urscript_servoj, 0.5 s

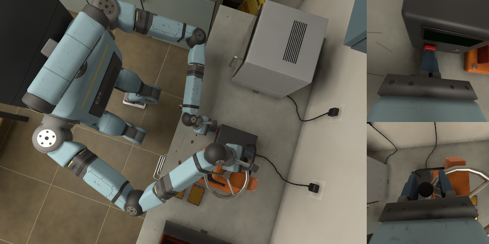R joints 82 21 -58 83 -139 81 43, 793 -120 370, 77 9 -63, 12 -99 0, 46. L joints 70 16 -94 92 18 -75 -91, 668 -5 32, 79 -1 -62, -1 -100 0, 0. Torso joints 331. Camera 547 -160 1207, -3 12 -99, 95 33 1
servoj([1.4262, 0.3739, -1.0146, 1.4461, -2.4293, 1.4096, 0.7540]) # right
rq_move(130) # right
servoj([1.2223, 0.2727, -1.6437, 1.6040, 0.3064, -1.3131, -1.5818]) # left
rq_move(255) # left
set_torso([0.331])

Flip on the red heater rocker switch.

servoj([1.4253, 0.3736, -1.0148, 1.4433, -2.4289, 1.4076, 0.7526]) # right
servoj([1.2240, 0.2686, -1.6411, 1.5835, 0.3113, -1.2967, -1.5897]) # left
rq_move(254) # left
